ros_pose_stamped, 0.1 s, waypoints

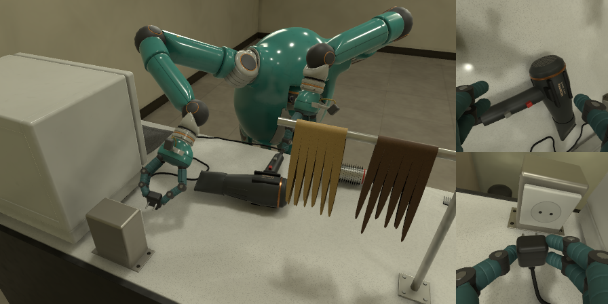R 468 -621 88, 51 -61 -60, -63 -75 22, 29, tips 0 -23 145, 12 24 146, -12 23 146. L 467 -239 146, 24 -34 -91, 45 -79 42, 100, tips 0 59 146, 12 -59 146, -12 -58 147. Camera 1127 -672 632, -79 29 -55, 35 94 -1
right_pose: {position: {x: 0.4680, y: -0.6212, z: 0.0880}, orientation: {x: 0.857, y: -0.261, z: 0.374, w: 0.241}}
right_gripper: {position: 0.0294}
right_thumb: {thumb_x: 0.0000, thumb_y: -0.0232, thumb_z: 0.1447}
right_index: {index_x: 0.0115, index_y: 0.0235, index_z: 0.1461}
right_middle: {middle_x: -0.0115, middle_y: 0.0231, middle_z: 0.1463}
left_pose: {position: {x: 0.4675, y: -0.2387, z: 0.1463}, orientation: {x: 0.943, y: 0.253, z: 0.075, w: 0.202}}
left_gripper: {position: 0.1003}
left_thumb: {thumb_x: 0.0000, thumb_y: 0.0592, thumb_z: 0.1457}
left_index: {index_x: 0.0115, index_y: -0.0585, index_z: 0.1464}
left_middle: {middle_x: -0.0115, middle_y: -0.0580, middle_z: 0.1466}

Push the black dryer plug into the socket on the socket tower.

right_pose: {position: {x: 0.4558, y: -0.6409, z: 0.0822}, orientation: {x: 0.772, y: -0.344, z: 0.464, w: 0.265}}
right_gripper: {position: 0.0149}
right_thumb: {thumb_x: 0.0000, thumb_y: 0.0105, thumb_z: 0.1272}
right_index: {index_x: 0.0115, index_y: -0.0034, index_z: 0.1352}
right_middle: {middle_x: -0.0115, middle_y: -0.0039, middle_z: 0.1346}
left_pose: {position: {x: 0.4672, y: -0.2393, z: 0.1464}, orientation: {x: 0.943, y: 0.253, z: 0.074, w: 0.202}}
left_gripper: {position: 0.1009}
left_thumb: {thumb_x: 0.0000, thumb_y: 0.0591, thumb_z: 0.1457}
left_index: {index_x: 0.0115, index_y: -0.0581, index_z: 0.1464}
left_middle: {middle_x: -0.0115, middle_y: -0.0587, middle_z: 0.1465}
